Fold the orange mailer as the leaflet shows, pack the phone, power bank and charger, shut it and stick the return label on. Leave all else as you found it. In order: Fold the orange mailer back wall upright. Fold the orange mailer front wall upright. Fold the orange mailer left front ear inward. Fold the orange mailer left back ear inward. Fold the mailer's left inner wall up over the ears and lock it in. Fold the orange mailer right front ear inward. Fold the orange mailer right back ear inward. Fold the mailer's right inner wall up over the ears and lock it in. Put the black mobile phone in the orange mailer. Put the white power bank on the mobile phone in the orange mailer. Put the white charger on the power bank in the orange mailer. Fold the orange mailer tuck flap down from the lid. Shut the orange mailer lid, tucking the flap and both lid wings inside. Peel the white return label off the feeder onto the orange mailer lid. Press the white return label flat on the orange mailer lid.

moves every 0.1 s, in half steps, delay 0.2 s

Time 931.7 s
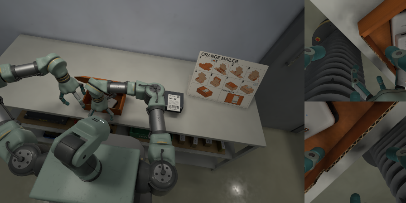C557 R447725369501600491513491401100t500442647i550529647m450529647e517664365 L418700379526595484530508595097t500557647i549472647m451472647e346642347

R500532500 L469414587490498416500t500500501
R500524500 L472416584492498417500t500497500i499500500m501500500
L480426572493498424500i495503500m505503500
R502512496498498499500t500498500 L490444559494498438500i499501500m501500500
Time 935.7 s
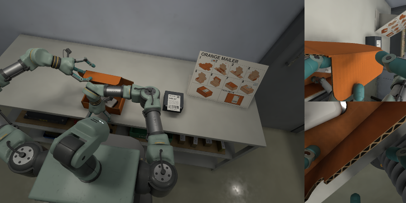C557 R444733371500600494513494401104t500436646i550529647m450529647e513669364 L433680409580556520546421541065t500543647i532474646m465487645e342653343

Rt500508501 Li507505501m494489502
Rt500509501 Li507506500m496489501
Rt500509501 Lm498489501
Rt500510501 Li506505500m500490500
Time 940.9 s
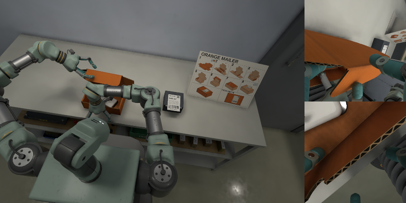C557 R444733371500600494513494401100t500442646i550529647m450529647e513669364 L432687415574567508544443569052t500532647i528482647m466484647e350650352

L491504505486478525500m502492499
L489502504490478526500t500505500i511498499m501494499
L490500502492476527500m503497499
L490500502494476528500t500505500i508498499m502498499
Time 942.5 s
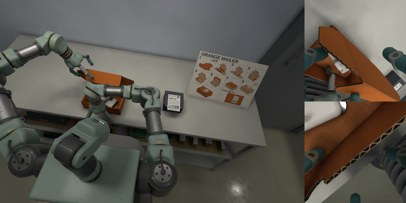C557 R444733371500600494513494401100t500442647i550529647m450529647e513669364 L425689419540591512531475592094t500554647i546473647m450471646e358636357

L497500507496500505500
L495500506496500505500t500505500i505497500m500499501
L497500505495502506500t500504500
L497502505495502506500t500506500i505497500m500499501
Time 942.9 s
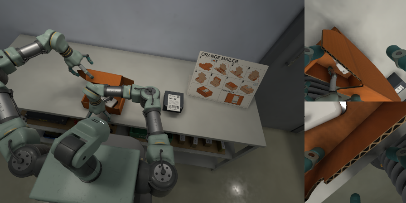C557 R444733371500600494513494401100t500442647i550529647m450529647e513669364 L424690420537592509531478593105t500559647i551470647m445469646e360635358

L499502506
L498502508496504505500t500505500i505497500m499499501
L498502508496506505500
L500502509496508505500t500505500i505497500m499499501
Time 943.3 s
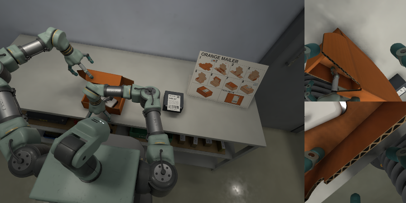C557 R444733371500600494513494401100t500442647i550529647m450529647e513669364 L424690421535594506532482593117t500566647i556467647m441466646e362634360

L502502510497510503500
L502502510497510503500t500505500i505498500m500499501
L502502510497512503500
L506502511497516503500t500504500i503498500m501501502
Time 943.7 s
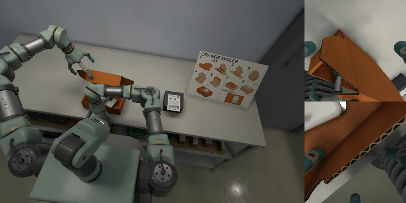C557 R444733371500600494513494401100t500442647i550529647m450529647e513669364 L423690423533594502538485591129t500571647i562464647m435462646e365634362

L510502511497526501500m502502502
L516500512499532502500t500501500m505503502
L521500512502536501500m507504502
L518500508502530501500m509504502
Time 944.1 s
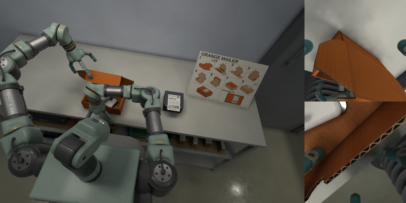C557 R444733371500600494513494401100t500442647i550529647m450529647e513669364 L424690425532595496548488587139t500576647i565462647m430460646e370633364

L512500503i499501500m510505502
hold
Lm511504503
hold
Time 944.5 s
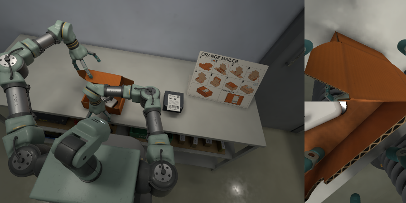C557 R444733371500600494514494401100t500442647i550529647m450529647e513669364 L426690426530595491561488578136t500575647i565462647m431462646e376633368

Lm511503503
R504502495 Lm511503503
R504488495 Lm511503503
R504466495 Lm512503503
R505438498
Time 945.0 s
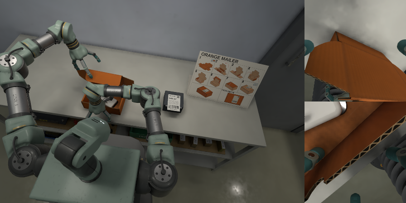C557 R444733371500600494513494401100t500442647i550529647m450529647e513669364 L426690426530595491561488578135t500575647i564463647m433463646e377633368

R508410502
R512394503499500502500e511440505
R521384507500496504500t500498500i502501500m498501500 L501500498m511502502
R534378511502492510500t500498499
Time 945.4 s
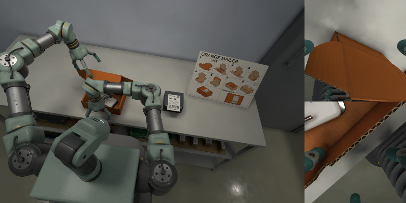C557 R445724371501600491513491401100t500442647i550529647m450529647e514663365 L426690426530595491561488578134t500575647i564463647m435463647e377633368

R547376522504488515500t500495499i504502499m496502500
R556378532506486520500 Lm509502502
R558386546508484521500t500495500i504503500m495503500 Lm508501502
R558400560507482523500i503502500
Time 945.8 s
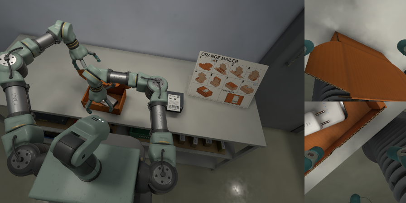C557 R449704373496600493518493402104t500440647i552530647m448530647e521650365 L426690426530595491561488578132t500575647i564463647m437463647e376633368

R556416574509482524500t500495500i504503500m495503500
R556432585509482524500 Lm507502502
R555448596511482525500t500495500i505502500m496502500 Lm506502501
R558462604512482526500
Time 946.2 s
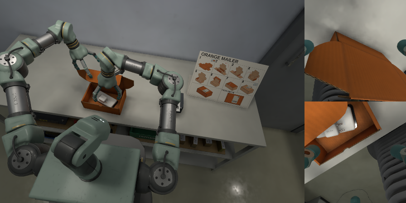C557 R459686383483598496528501404115t500434647i557533647m443533647e534641363 L426690426530595491561488578133t500575647i564463647m437462647e376633368

R558474608513482524500t500496500i504502500m496502500
R561486607513484524500
R552494592513486519500t500497500i502502500m497502500e506522501
R541500569510490516500 Lm506502502
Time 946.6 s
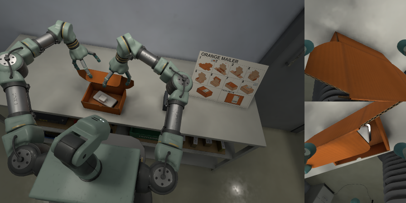C557 R468678401468595499537512408125t500429647i561535647m439535647e542640362 L426690426530595491561488578133t500575647i564463647m436462647e376633368

R525500540507494508500i501501500
R512498517505496504500 Lm506502502
hold
Lm506503502
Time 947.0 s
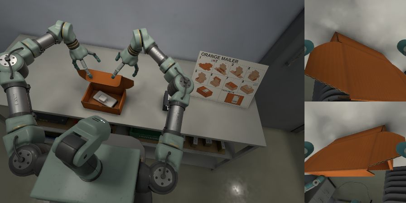C557 R476678415459591502542521412132t500426646i563537647m436537647e544643362 L426690426530595491561488578133t500575647i564463647m436462647e376633368

hold
hold
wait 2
R501498498
Lm506503501
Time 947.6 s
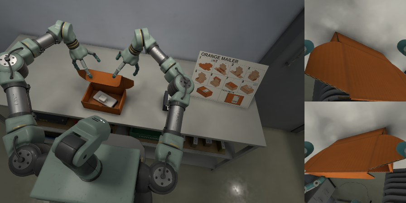C557 R476678416458591503543523413132t500426646i564537647m436537647e544643362 L426690426530595492561488578134t500575647i564463647m435462647e376633368

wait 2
R502514496500502500500
R500530496t500502500
R502550496499504497500t500506501i495497501m505497501 Lm505503502
R503556495500504496500t500504500i497498500m502499500
R503548495502510492500t500504500i497498500m503498500
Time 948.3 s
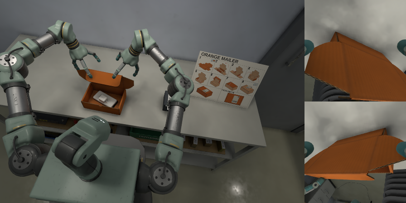C557 R476680416458591503542523412132t500426646i564537647m436537647e544644362 L426690426530595492561488578133t500575647i564463647m435463646e376633368

R504532491502514490500i497498499m502499499 Lt500499500m504502501
R503518488498514490500t500502500i497498500m503498500 L503500495t500495501i495503501m508504502
R502510486493512492500t500502500i496498500m503498500 L504500491501502498500t500493501i492504502m510505502
R501508483491512496500t500503500i497498500m504498500 L503500488i493504502
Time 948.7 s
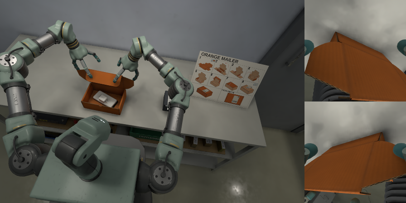C557 R476689416462592506539521410121t500432647i559534647m440535647e546649362 L426690426530595491561488578134t500575647i564463647m435463646e376633368

R499506482492512498500t500503500i496498500 L504500486t500496500i495503501m509505502
R502506481495514502500t500503500i497498500m499501500 L504500486i497502500m508504502
R502506481497516505500t500503500i496498500m498501500 L505500485501500498500t500498500i497502500m508504502
R503506479499518506500t500503500 L505500485499500497500t500498500m508504501
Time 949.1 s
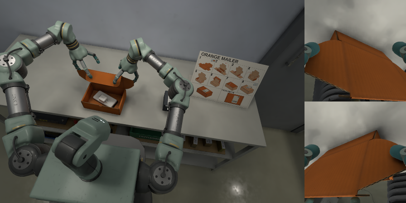C557 R476691413466594504532516407113t500435647i555532647m444533647e546649362 L426690425531595491562487578121t500568648i557467649m438465647e375633367

R503506479500520509500t500503500i495498500 L503502484500498496500t500497500i498501500m508505501
R503504479500520509500t500503500 L500502485500494496500t500497500i497502500m508505501
R502504481500518509500i495498500 L499504484501488494500t500497499i497502499m507505500
R502504481500516509500t500502500 L496504480499484493500t500497500i497501499m506504500
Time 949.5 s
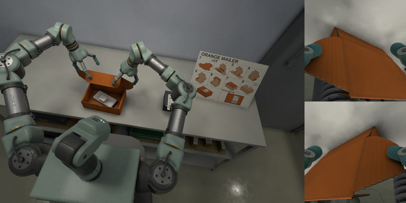C557 R476692410464593507522516404110t500439647i552529646m442534647e550652361 L427691423532594491561487578113t500565648i554469649m443466648e373634366

R501504483501514512500t500506500i495498500 L495504478500480491500t500497500i496501499m506505500e466508482
R499504482500514513500t500502500i493498500m506496501 L493506477498478490500t500496500i495501500m507506500
R497504483500512513500t500508500i484493499m516490501 L495506478498478490500t500496500i494501500m507506500
R497504483500512513500t500507500i484494499m516491501 L496506480496480489500t500496500i494501500m507506500
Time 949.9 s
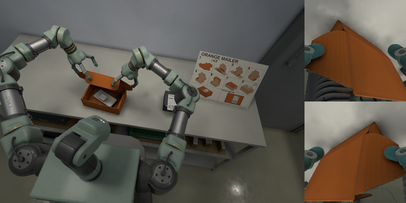C557 R477693408459591511511517402105t500442647i550526646m441534647e555657359 L426692420537593493554485582106t500561648i552472648m447467647e367635363

R498504486500512513500t500503500i491499500m508495500 L498506481495482487500t500496500i493501500m507506500
R500504487500510515500t500502500i494501500m506496500 L499506482496484485500t500496500i493501500m506505500
R498504486500508515500t500502500i495502500m506496500 L500506480494484484500t500496499i493501499m506505499
R496506485497504516500t500505500i492500500m508495500 L503506479492486483500t500496499i492501499m506505499
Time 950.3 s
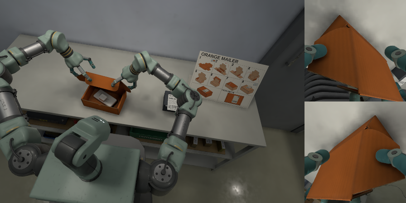C557 R476694405453587515503518402086t500449647i540519646m450529647e559662357 L425693417543590496543483589096t500556647i550475647m452471647e361637359

R493506486496502518500t500506499i492500499m508495499 L503506479490490482500t500496499i492501499m506505499
R494508489494500522500t500506499i491499499m508495499 L505506480490494480500t500495500i490500500m507505500
R494506489495496524500t500505499i490498499m509495499 L507508479488498479500t500494500i488501500m508505500
R492508488495494524500t500505500i490498500m509495500 L509508480485502475500t500494500i488501500m508504500
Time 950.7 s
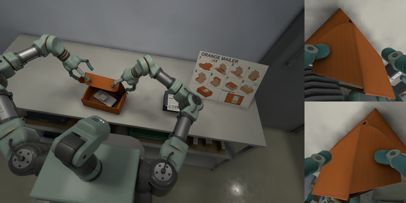C557 R475695403446583515498517401079t500454647i538518646m453527647e561667355 L425694414552586497534482592087t500551646i548478646m457474646e356641356

R490508489497490525500t500504500i490498500m508496500 L510508483485506475500t500494499i488501499m507504499
R486508487497488525500t500504500i490499499m508496499 L510508483484512473500t500494499i489502499m507504499
R486508487499484526500t500504500i490499499m507497499 L511508481487518472500
R486508487500482524500i491499499 L511508481488520473500t500497500
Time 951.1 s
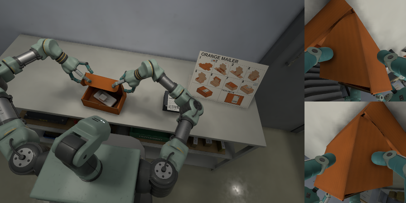C557 R474696401435575511499514401066t500460646i534515646m459522647e563675353 L426695411562578490532486594072t500544646i541480646m463479646e354646355

R489506491503484521500 L510508483494520475500
L508504488497512483500
L506500492t500495500i493503500m505503500
hold
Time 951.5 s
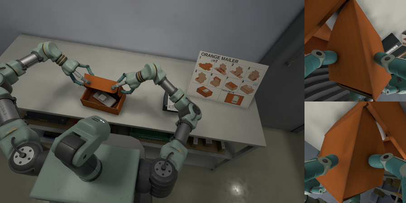C557 R471697399424565504507513401058t500464646i528514645m463521646e563682351 L427697408572566478540486590061t500539646i535482645m468482645e355652357

Lt500495500i493503500m505503500
Li494502499
R501498498t500499501i505504502m505497501
Ri506505502 Lt500496499i496502499
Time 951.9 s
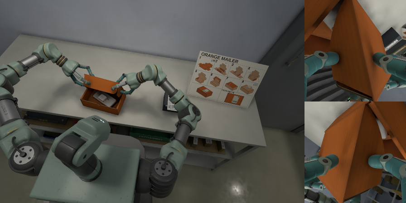C557 R471697399423563503508515401057t500464646i528515645m464521646e563683350 L428697408574563476542485590056t500537646i532483646m470483646e355653357

Ri506505501m506496500
Ri504504500 Lt500494499i495503499m505504499
Rm506496499 Lm504504499
Ri500501500m506495499 Lt500496499i497502499m502502499
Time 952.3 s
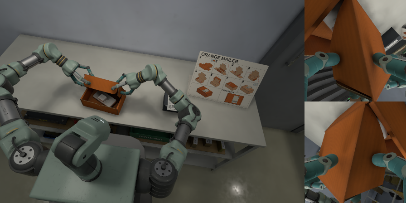C557 R471697399423563503508515401061t500463647i533519647m465521647e563683350 L428697408574563476542485590054t500537646i531483646m471483646e355653357

Lt500497500i499502500m500502500
Rt500501500i500501500m504496499 L503498497500502500500t500498500i500501500m499501500
R499502493504502500500t500504499i495497499m506496498 L502500496503506499500i501500500m498501500
R495506487510506498500t500506498i492495498m509494497 L501504498509510500500t500498500m499500500
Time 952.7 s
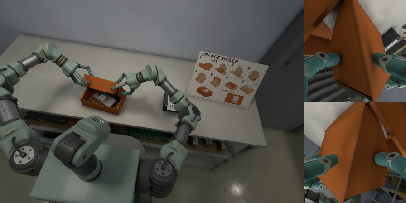C557 R471697399423563503508515401062t500463647i535521647m466520647e563683350 L428697408574563476542485590054t500537646i530483646m471483646e355653357

R490512478518510495500m508495498 L498512495519514498500t500499500
R488516473523510493500t500497501i497499501m502499500 L496518489528516497500t500501500m501500500
R488520473526506492500 L493520486528514497500
R489518475524502491500 L494516484525508498500
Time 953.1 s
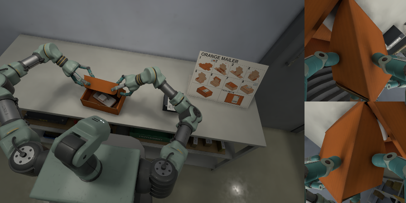C557 R470698397424564510505521402054t500468645i532517646m467518646e565684349 L428698407573564476547479586056t500536647i532482646m469483646e356653358

R492512483517500492500 L499508488516504499500
Rm502499500
Ri499501500 L502500496i499501500m503501499
hold
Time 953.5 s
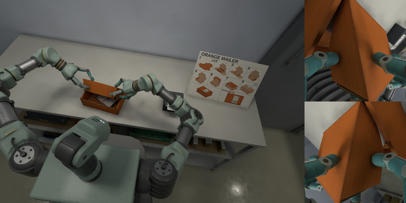C557 R468701394427566519505533406058t500464647i532518647m467519646e567686347 L426701405573566481551467579058t500538647i532482646m468483647e352655354

Rm503499501 Li499502500m504501499
R499498497502500501500 L503498499503500499500i499502500
R497506492508498497500 L501504494509500500500m505501499
R495516487517498492500i498500500m503498500 L498514490520502500500t500501500
R491526481524498480500i498500499m503498499 L497524483531504505500
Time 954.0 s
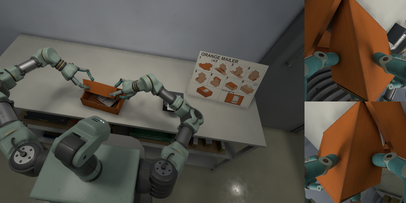C557 R468701394428566520505534406058t500463647i533519647m468519647e567686347 L426701405573566481551466579057t500538647i532482646m469482646e351655354

R490530478527502471500t500498500i499501499m501499499 L496530480540502514500t500502500i500501500m503501499
R491526481519506458500t500498500m501500499 L497526479540498527500
R492520483510510450500t500498500i500501500m501500499 L497520483537492539500i500501500
R496516485506514443500i502500500 L499518484535488545500
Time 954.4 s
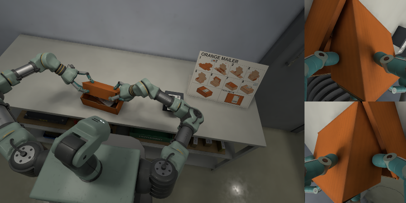C557 R467706391436571529511545412059t500462647i532519646m468518647e567685347 L425706403569572493554455571058t500539647i532483646m469482646e347656349

R497516483509516442500i500499501 L499518482537484544500t500498500i498500500m503501500
R497518479508518444500t500506499i495496499m506496499 L497520477535484545500t500493499i492503499m507504499e499466497
R496518476502516448500t500508498i493495498m508495498 L494518475526484545500e516462514
R498514475486514454500i494496498 L493514477510486546500
